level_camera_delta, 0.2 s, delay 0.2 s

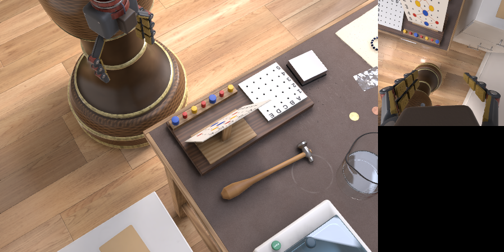R -162 734 529, 0 100 0, -61 0 -79, 119. Camera 970, -3 90 44, 100 3 0

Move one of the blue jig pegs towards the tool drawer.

R543534473500437501442
